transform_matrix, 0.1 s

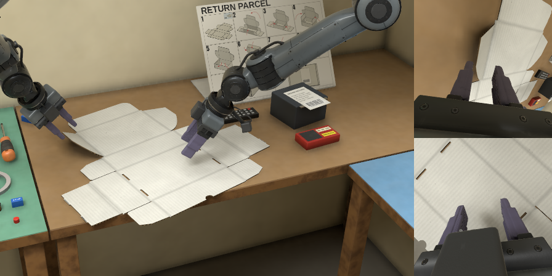R 182 -62 58, 37 41 -84, 77 -64 2, 57. L 420 148 80, 0 -55 -84, -4 -84 55, 33. Base. Camera -847 821 917, 63 -58 -53, -67 -74 2
right matrix: 0.528 0.766 0.367 0.182 0.650 -0.642 0.407 -0.062 0.547 0.024 -0.837 0.058; gripper: 0.057
left matrix: 0.999 -0.036 0.005 0.420 -0.027 -0.838 -0.546 0.148 0.023 0.545 -0.838 0.080; gripper: 0.033
base: 0.000 0.000 0.000

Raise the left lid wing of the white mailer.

right matrix: 0.577 0.686 0.444 0.144 0.546 -0.728 0.415 -0.064 0.607 0.002 -0.794 0.035
left matrix: 0.998 -0.030 0.048 0.418 0.007 -0.774 -0.633 0.151 0.056 0.632 -0.773 0.071
